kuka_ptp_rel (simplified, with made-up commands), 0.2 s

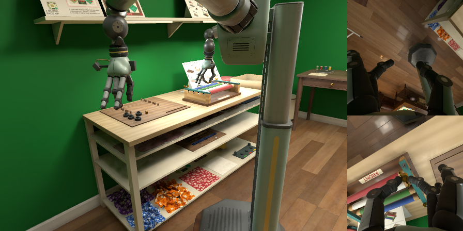R joints 76 111 -95 120 -69 -3 63, 251 -547 182, 3 3 -100, 82 57 4, 11, tips 0 -16 144, 23 78 145, 0 13 146, -23 77 145. L joints 132 66 -132 122 -79 12 -129, 424 367 300, 0 0 -100, 0 -100 0, 50, tips 0 35 145, 23 -98 133, 0 -33 147, -23 -99 133. Torso joints 849. Base. Camera 57 1038 503, 26 -90 -34, -96 -26 -5

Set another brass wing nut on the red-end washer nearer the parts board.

R: PTP_REL {A1 -0.48, A2 -0.01, A3 -0.59, A4 -0.30, A5 1.01, A6 -0.18, A7 0.10}
R: GRIP(0.0)
R: SET_thumb({thumb_x 0.0, thumb_y -4.1, thumb_z 2.4})
R: SET_middle({middle_x 0.0, middle_y 7.7, middle_z 4.3})
L: PTP_REL {A1 -0.04, A2 0.04, A3 -0.02, A4 0.08, A5 0.05, A6 -0.09, A7 0.04}
